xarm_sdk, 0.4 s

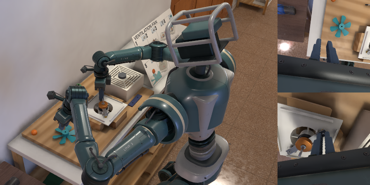R 484 33 98, -1 -1 -100, 54 -84 0, 8. L 390 371 216, 37 1 -93, 5 -100 1, 16. Base. Camera -382 1054 1220, 42 -65 -63, -81 -58 6
right.set_servo_cartesian([484.0, 32.8, 98.3, 179.8, 0.5, 32.9])
right.set_gripper_position(61)
left.set_servo_cartesian([389.7, 371.4, 216.2, 179.4, -21.9, 3.2])
left.set_gripper_position(120)
base.move(0.0, 0.0, 0.0)

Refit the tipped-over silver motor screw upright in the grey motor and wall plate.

right.set_servo_cartesian([484.2, 36.4, 98.2, 179.7, 0.2, -19.8])
right.set_gripper_position(54)
left.set_servo_cartesian([389.9, 371.7, 216.0, 179.4, -21.9, 3.2])
base.move(-0.1, 0.1, 0.0)
